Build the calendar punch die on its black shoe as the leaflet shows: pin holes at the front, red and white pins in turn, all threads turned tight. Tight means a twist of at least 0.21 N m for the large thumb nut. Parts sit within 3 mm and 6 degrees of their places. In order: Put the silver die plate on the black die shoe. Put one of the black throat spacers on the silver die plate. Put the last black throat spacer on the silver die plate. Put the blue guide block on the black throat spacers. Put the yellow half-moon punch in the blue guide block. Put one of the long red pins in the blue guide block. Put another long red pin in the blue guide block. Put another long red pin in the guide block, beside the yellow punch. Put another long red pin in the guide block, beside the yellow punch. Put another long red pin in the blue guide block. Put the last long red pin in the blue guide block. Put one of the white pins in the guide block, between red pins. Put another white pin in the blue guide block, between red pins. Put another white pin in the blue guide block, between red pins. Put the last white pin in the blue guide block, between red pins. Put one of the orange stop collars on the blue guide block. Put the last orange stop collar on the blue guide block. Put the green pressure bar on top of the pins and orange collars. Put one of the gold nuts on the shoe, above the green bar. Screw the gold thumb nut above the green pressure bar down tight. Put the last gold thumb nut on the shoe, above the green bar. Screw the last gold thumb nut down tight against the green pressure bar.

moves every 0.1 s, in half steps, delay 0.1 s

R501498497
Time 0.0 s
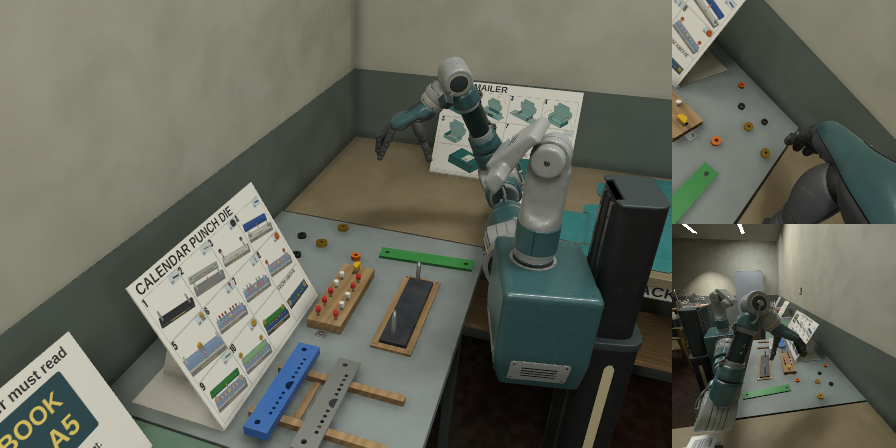C529 R542646597500600499401500515096t515488623i521606624m504606625r487607622l472604602e606667606

R501496497
R501492497e502496499
R501484497e502488499
R501476497e502480499
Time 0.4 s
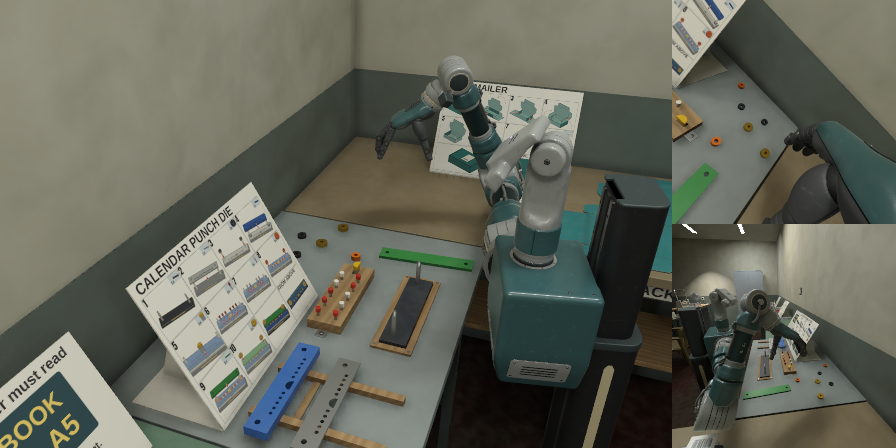C529 R542644597500600499401500515096t515488623i521606624m504606625r487607622l472604602e606665606

R501468497e500472500
R501460497e502466499
R501454497e502458499
R501448497e500454500
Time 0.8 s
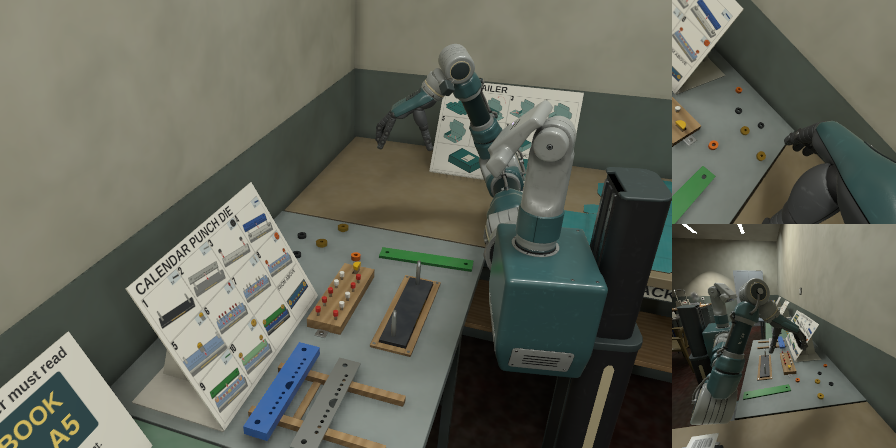C529 R542636597500600499401500515096t515488623i521606624m504606625r487607622l472604602e606657606

R501446497e498452501
R501450497e500456500
R501454497e502460499
R501456497e502462499
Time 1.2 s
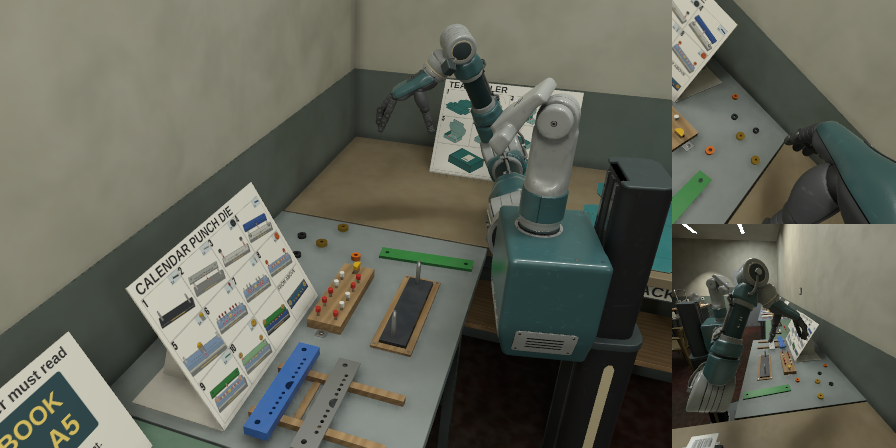C529 R542626597500600499401500515096t515488623i521606624m504606625r487607622l472604602e605647606

R501456497e502462499
R501452497e502458499
R503452496e502456499
R503452496e502458499
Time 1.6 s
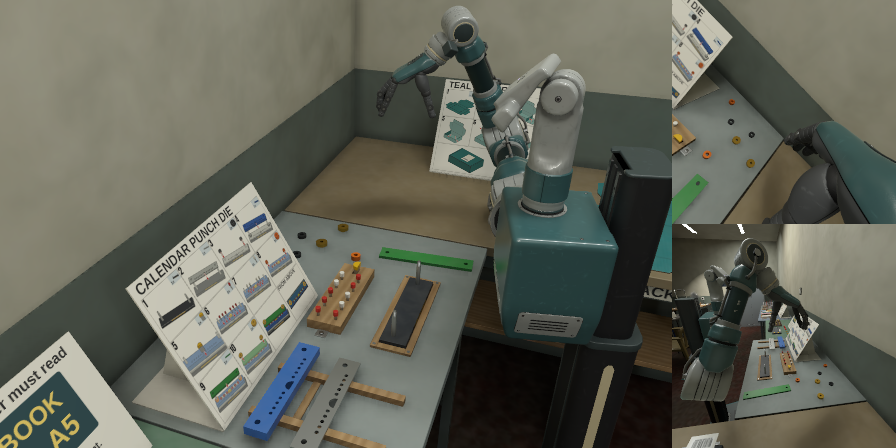C529 R542616597500600499401500515096t515488623i521606624m504606625r487607622l472604602e605637606

R501456497e502462499
R501456497e502460499
R501454497e502458499
R501452497e502456499
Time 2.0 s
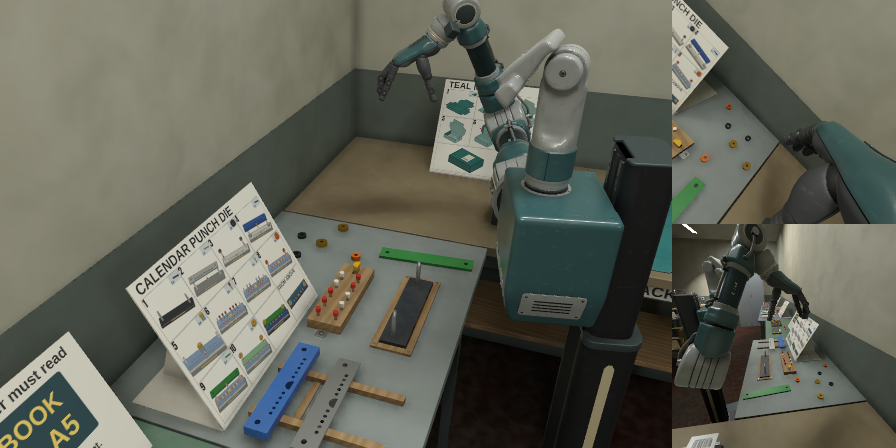C529 R542606597500600499401500515096t515488623i521606624m504606625r487607622l472604602e605627607

R501454497e502460499
R501454497e502460499
R501454497e502460499
R501454497e502458499
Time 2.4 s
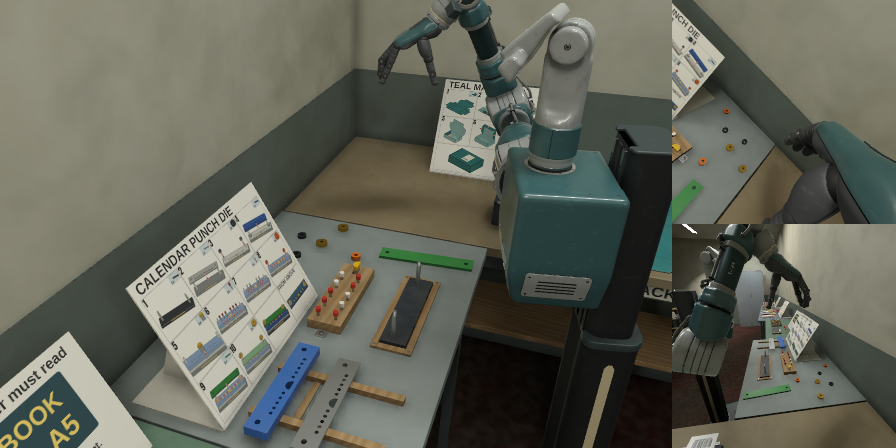C529 R542597597500600499401500515096t515488623i521606624m504606625r487607622l472604602e605618607

R503454496e502460499
R503454496e502460499
R501456497e502460499
R501454497e502458499
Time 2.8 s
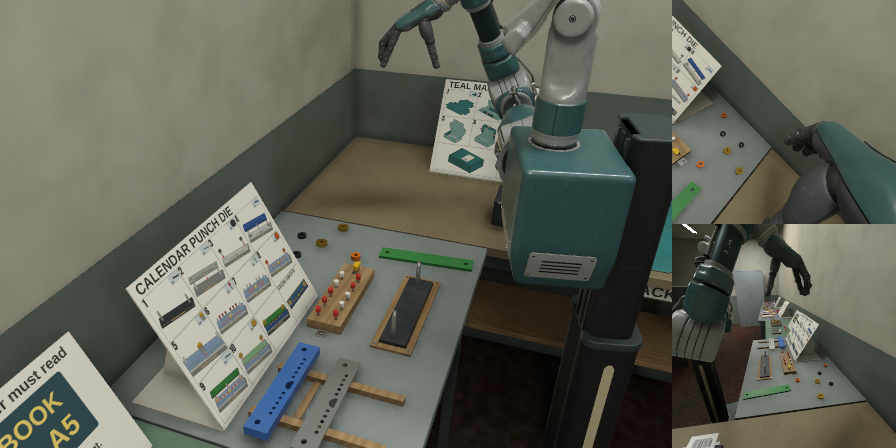C529 R542587597500600499401500515096t515488623i521606624m504606625r487607622l472604602e605608607

R501452497e502458499
R500450496e502456499
R500452496e502456499
R501452497e502458499
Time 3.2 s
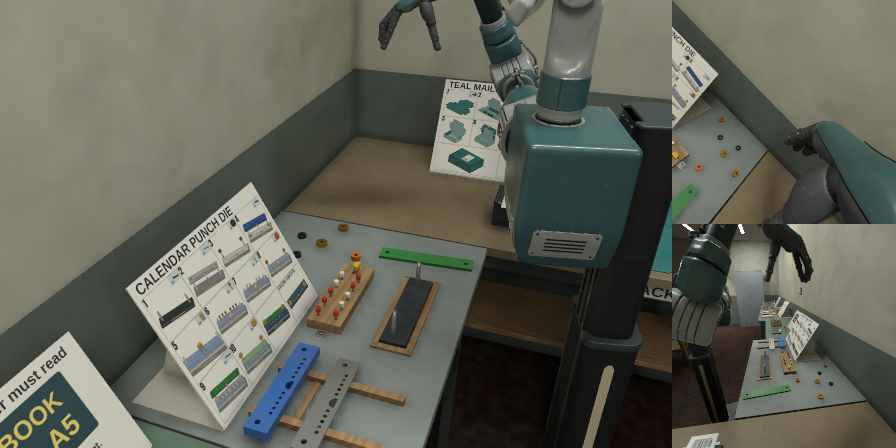C529 R542577597500600499401500515096t515488623i521606624m504606625r487607622l472604602e605598607

R503454496e502460499
R503456496e504462498
R501462497e506466499
R501470497e506472499
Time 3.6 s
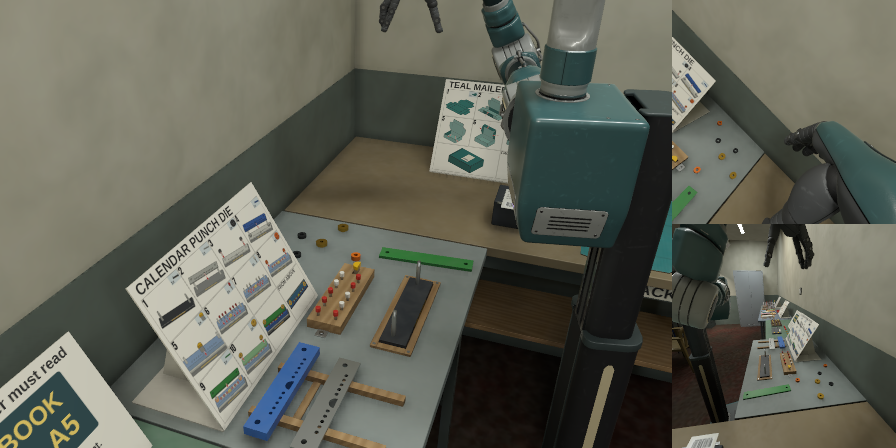C529 R542568597500600499401500515096t515488623i521606624m504606625r487607622l472604602e606589606

R501476497e504482498
R501484497e500490500
Re500496500
hold
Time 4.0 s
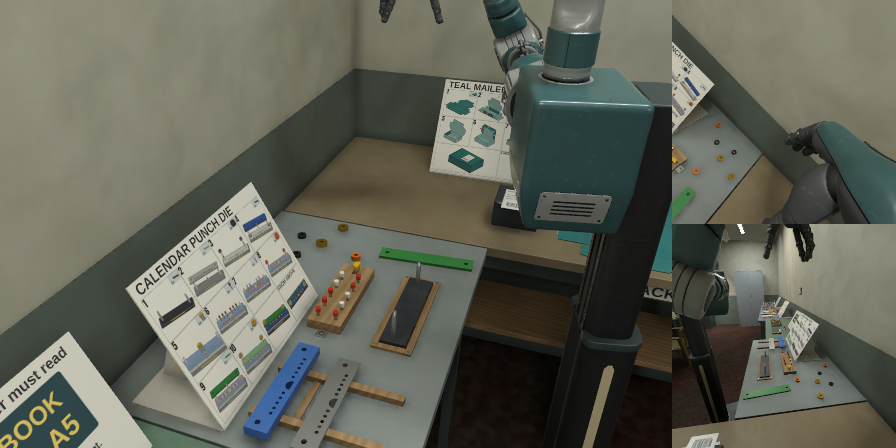C529 R542565597500600499401500515096t515488623i521606624m504606625r487607622l472604602e606586606

hold
R502496495
B494500506
B482501516
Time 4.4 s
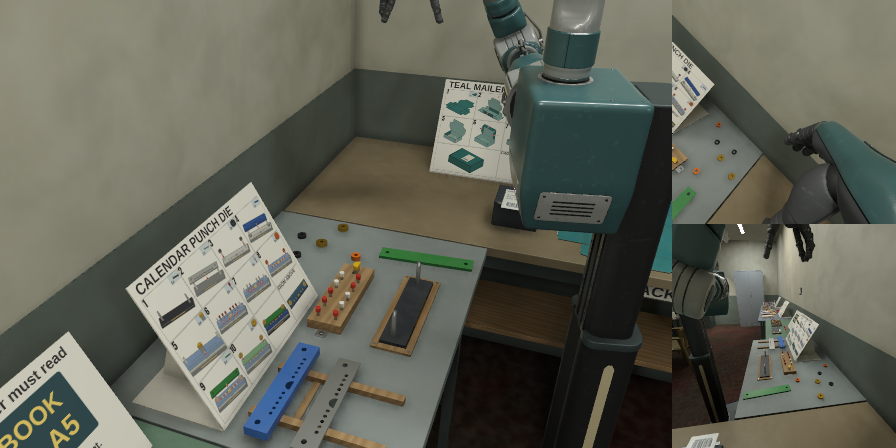C529 R542565596500600499401500515096t515488623i521606624m504606625r487607622l472604602e606586606

B468501529
B457501538
B450501545
B446501549
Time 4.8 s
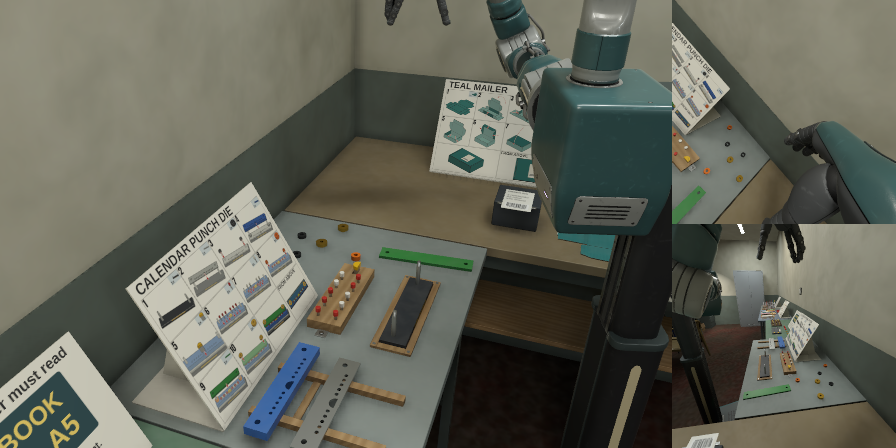C529 R547564587500600499400500504096t515488623i521606624m504606625r487607622l472604602e609586603

B446500549
B450500545
B458500538
B469501529
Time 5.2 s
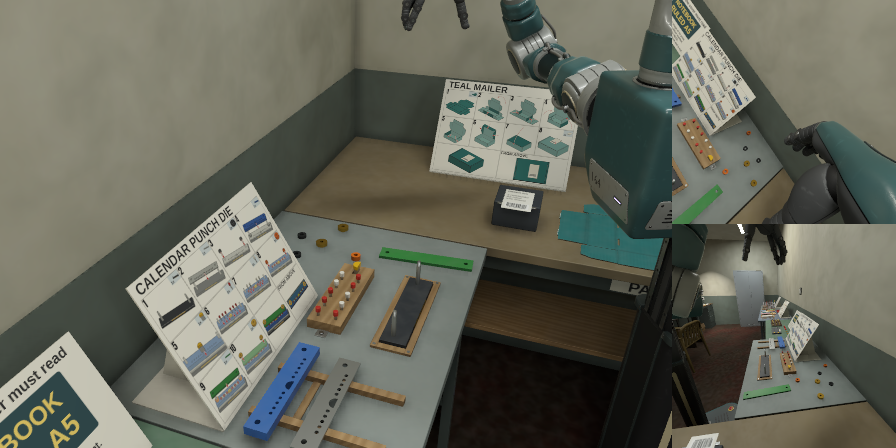C529 R554565576500600499400500491096t515488623i521606624m504606625r487607622l472604602e613586601

R496500497 B482500518
hold
hold
hold
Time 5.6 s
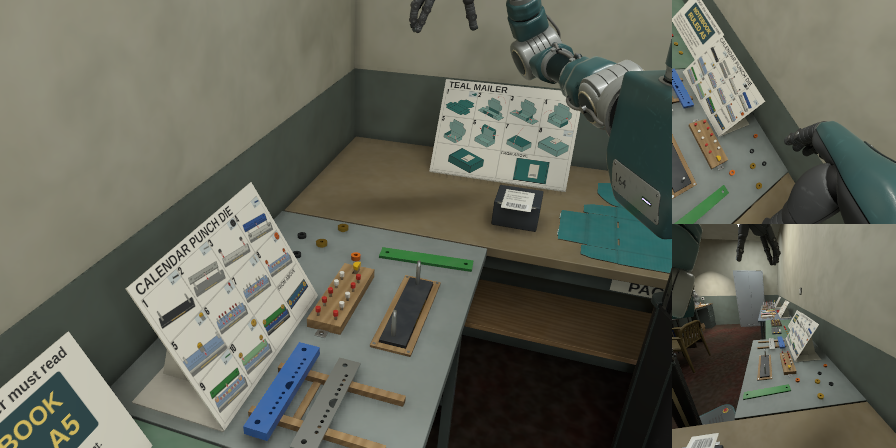C529 R555565574500600499401500488096t515488623i521606624m504606625r487607622l472604602e614586600

hold
hold
hold
hold
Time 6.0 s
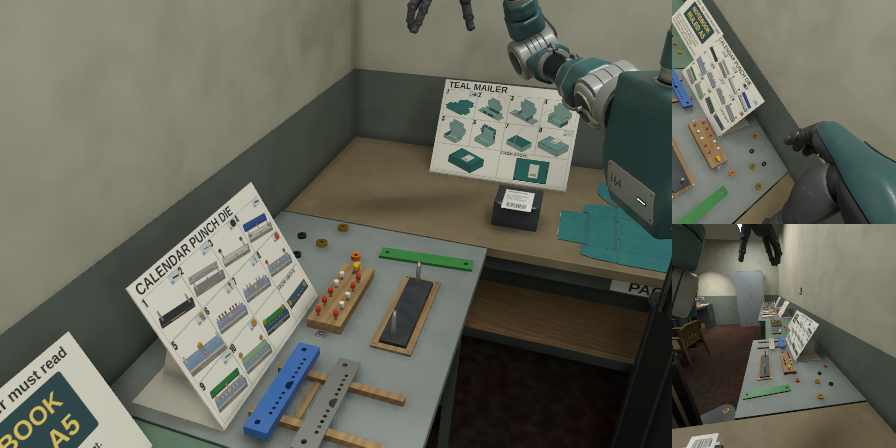C529 R555565573500600499401500488096t515488623i521606624m504606625r487607622l472604602e614586600

hold
hold
hold
R501500497
R500504500497502499500
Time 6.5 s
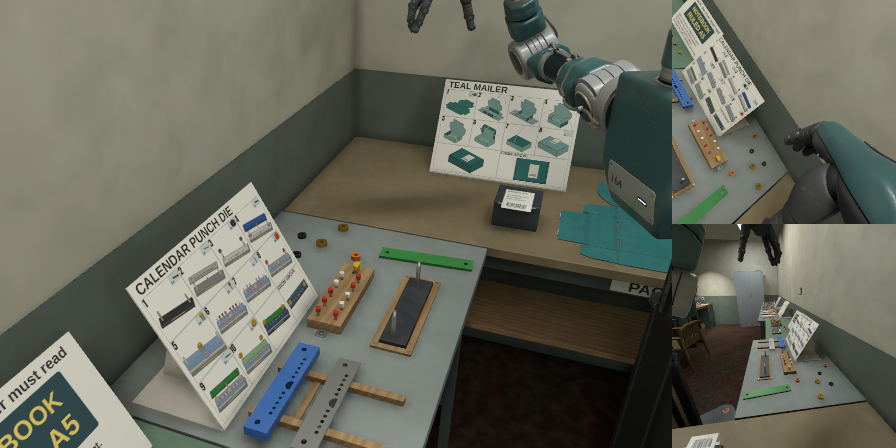C529 R555565573500600499401500488096t515488623i521606624m504606625r487607622l472604602e614586600

R497510504495506498500
R495514507494508496500
R493518508494510496500
R491524509491512495500
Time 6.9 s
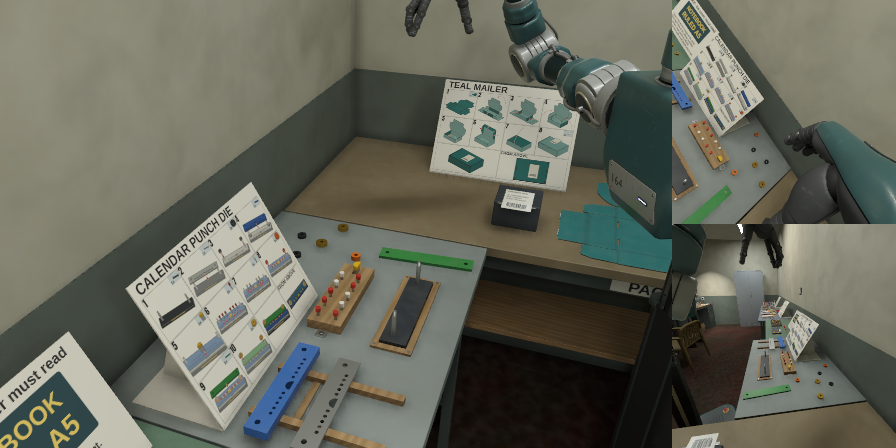C529 R554568575502600495400502493096t515488623i521606624m504606625r487607622l472604602e615588600

R487530511488512495500e504528498
R486536511486514494500e501532497
R482540513483516493500e498536496
R479548512482518491500e500538496
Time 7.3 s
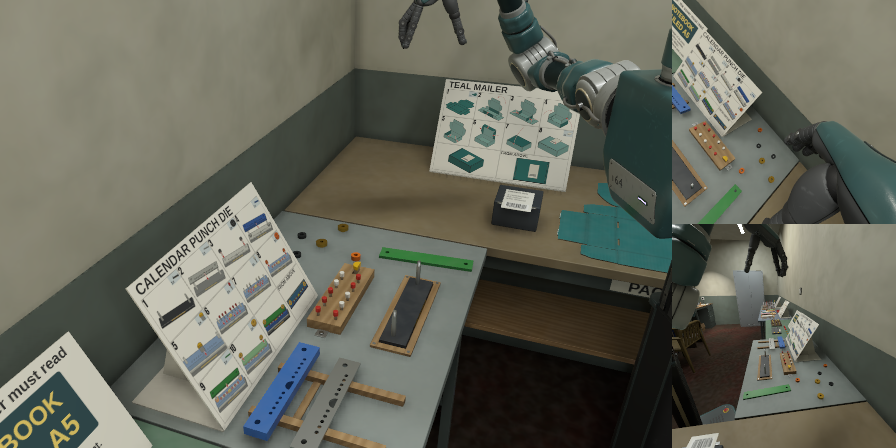C529 R550576578506598484400507503096t515488623i521606624m504606625r487607622l472604602e615593600

R476552510482518491500e502540495
R474560506483520488500e497544493
R470566503480520487500e493548490
R466570499480520487500e489550487
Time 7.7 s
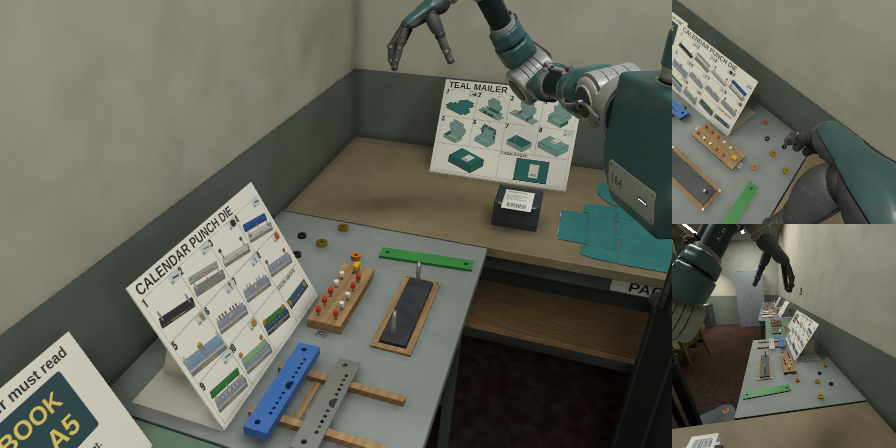C529 R545588579512594469403517516096t515488623i521606624m504606625r487607622l472604602e614602598

R463576493480520487500e486550485
R461580483480518485500e481550483
R456584474481518483500e477552480
R454588465482516482500e471552476
